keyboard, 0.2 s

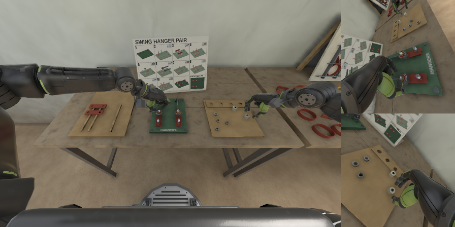R 390 419 357, 1 100 0, -25 0 97, 32, tips 15 24 124, 24 70 125, 7 71 125, -10 40 66, -21 39 60. L -58 416 373, -3 100 5, -91 0 -42, 14, tips 17 -27 106, 17 -67 108, 6 -43 73, -10 -41 64, -21 -39 57. Base. Head 0 50. Camera 463, 0 77 64, 100 0 0

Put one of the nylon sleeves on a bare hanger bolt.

L> a18 r26 little -1 0 1
